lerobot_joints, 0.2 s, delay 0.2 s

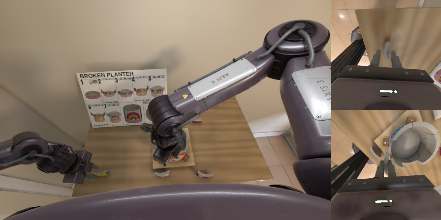R joints 98 14 -112 124 -70 -4 141, 290 -24 149, -1 -2 -100, 84 -55 0, 10. L joints 88 85 -127 128 -53 -16 28, 269 293 63, -1 -15 -99, 99 -11 0, 30. Torso joints 822. Base. Camera 126 -1 702, 57 -5 -82, -8 -100 0
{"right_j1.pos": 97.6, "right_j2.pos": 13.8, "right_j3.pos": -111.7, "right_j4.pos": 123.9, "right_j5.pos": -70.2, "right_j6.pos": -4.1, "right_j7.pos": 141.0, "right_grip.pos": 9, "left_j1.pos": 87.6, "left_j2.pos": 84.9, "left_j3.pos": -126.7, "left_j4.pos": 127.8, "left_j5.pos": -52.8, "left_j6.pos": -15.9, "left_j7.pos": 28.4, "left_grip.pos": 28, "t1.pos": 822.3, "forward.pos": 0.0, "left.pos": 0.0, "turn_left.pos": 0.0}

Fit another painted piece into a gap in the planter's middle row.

{"right_j1.pos": 92.6, "right_j2.pos": 10.3, "right_j3.pos": -114.6, "right_j4.pos": 115.8, "right_j5.pos": -66.9, "right_j6.pos": -8.2, "right_j7.pos": 140.8, "right_grip.pos": 0, "left_j1.pos": 88.1, "left_j2.pos": 85.5, "left_j3.pos": -126.4, "left_j4.pos": 128.5, "left_j5.pos": -53.7, "left_j6.pos": -15.7, "left_j7.pos": 28.7, "left_grip.pos": 28, "t1.pos": 817.9, "forward.pos": 0.0, "left.pos": -0.1, "turn_left.pos": 0.0}
